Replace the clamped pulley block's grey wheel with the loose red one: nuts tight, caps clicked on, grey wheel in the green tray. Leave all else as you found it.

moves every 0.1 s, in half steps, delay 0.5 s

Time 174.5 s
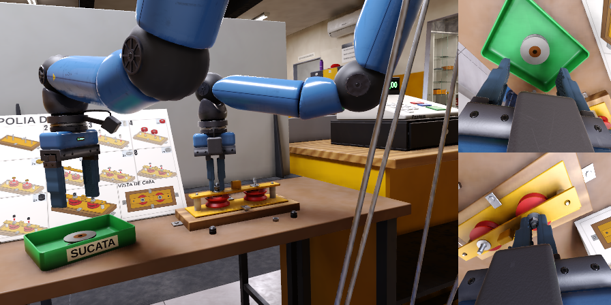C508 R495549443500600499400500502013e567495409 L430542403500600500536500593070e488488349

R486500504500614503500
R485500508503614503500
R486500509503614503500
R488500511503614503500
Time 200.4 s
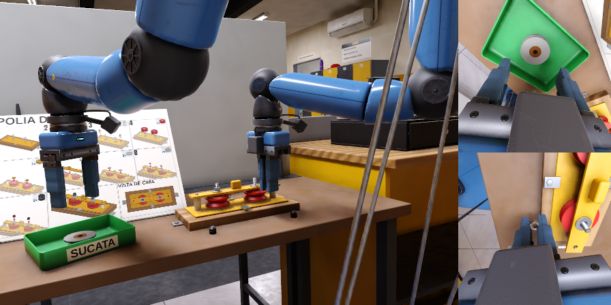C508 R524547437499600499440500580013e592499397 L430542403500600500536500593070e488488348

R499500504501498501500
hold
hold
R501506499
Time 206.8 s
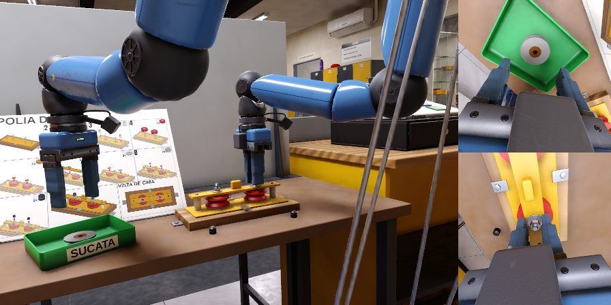C508 R518548452500600500448500585023e582498405 L430543403500600500536500593070e488488348

R500500500500436500500
R500498500500478500500
hold
hold
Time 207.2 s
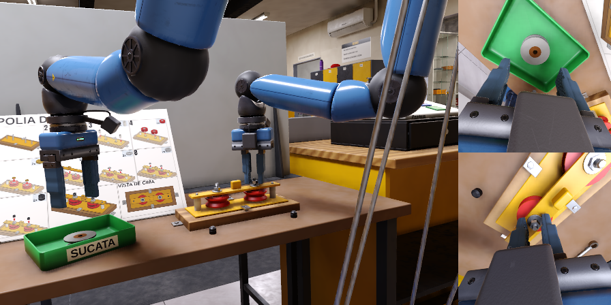C508 R517548452500600500401500515023e582498405 L430543403500600500536500593070e488488348

hold
R500500500500510500500
R500500500500550500500
R500500500500592500500
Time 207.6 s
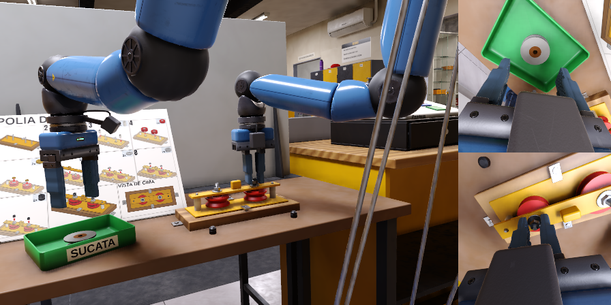C508 R518548452500600500403500475013e582498405 L430543403500600500536500593070e488488348

R500500500500608500500
R500500500500612500500
R500500500500614500500
R500500500500614500500
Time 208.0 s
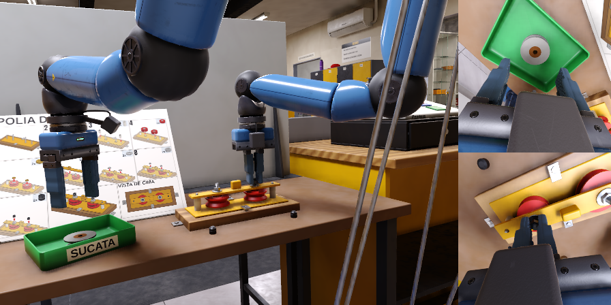C508 R518548452500600500401500483013e582498405 L430543403500600500536500593070e488488348

R500500500500614500500
R501500499500612500500
R501500499500612500500
R501500499500614500500
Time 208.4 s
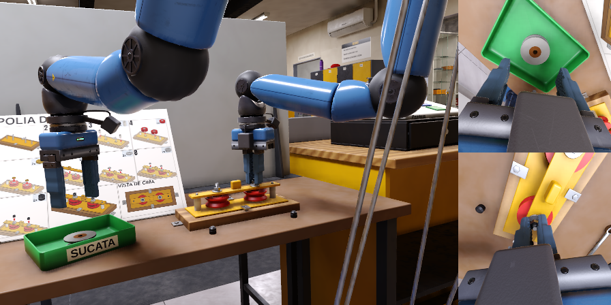C508 R517548452500600500421500561013e582498405 L430543403500600500536500593070e488488348

R501500499500614500500
R501500499500614500500
R501500499499614499500
R501500499499614499500
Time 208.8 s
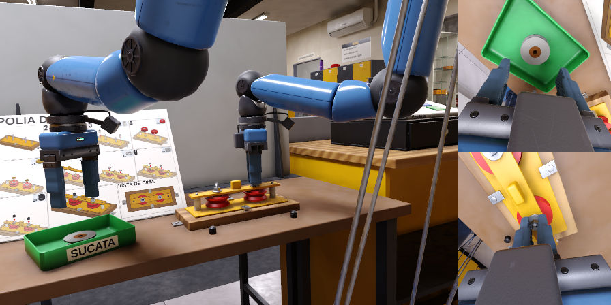C508 R517548452499600500496500600013e582498405 L430543403500600500536500593070e488488348

R501500499500612500500
R501500499500612500500
R501500499500614500500
R501500499500614500500
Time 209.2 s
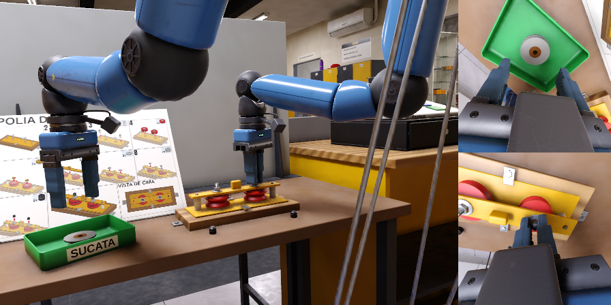C508 R517548452500600501574500567013e582498405 L430543403500600500536500593070e488488348

R501500499500614500500
R501500499500614500500
R501500499500614500500
R501500499500612500500
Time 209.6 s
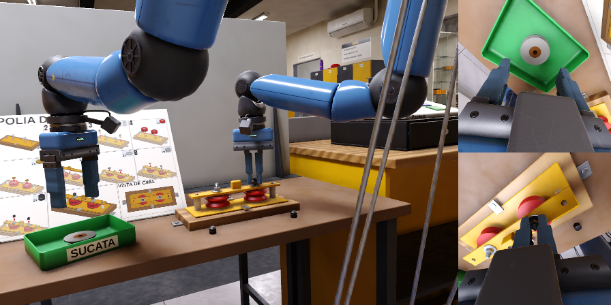C508 R518548452500600500599500486013e582498405 L430543403500600500536500593070e488488348

R501500499500612500500
R501500499500606500510
R500500500500566500500
R500500500500522500500
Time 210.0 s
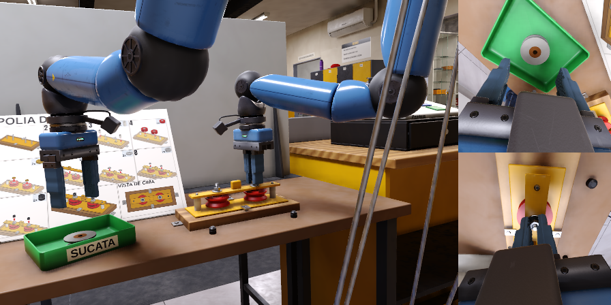C508 R518548452500600500553500415013e582498405 L430543403500600500536500593070e488488348

hold
R500500500
hold
hold
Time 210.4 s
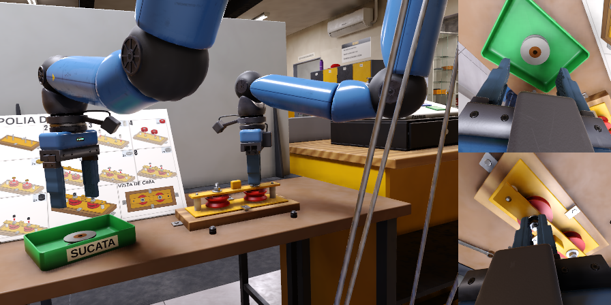C508 R518548452500600500476500403013e582498405 L430543403500600500536500593070e488488348

R500498500500452500500
R500498500500404500500
R500500500500388500500
R500500500500386500500
R500500500500386500500
R500500500500386500500
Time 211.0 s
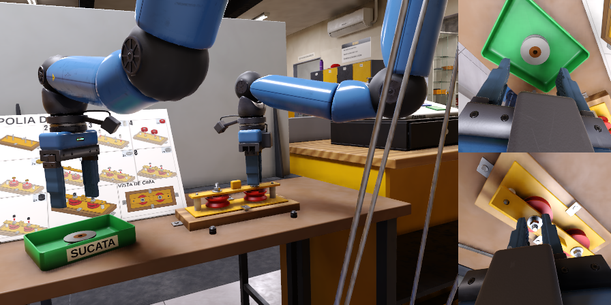C508 R518548452500600500478500403023e582498405 L430543403500600500536500593070e488488348

R501500499500386500500
R501498499500388500500
R500498500500386500500
R500500500500386500500
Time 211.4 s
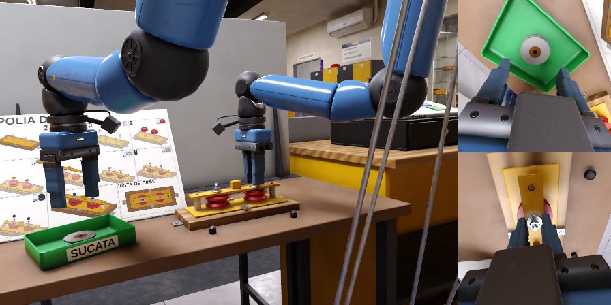C508 R518548452500600500559500419023e582498405 L430543403500600500536500593070e488488348

R500500500500386500500
R500500500500388500500
R500500500500388500500
R500500500500386500500
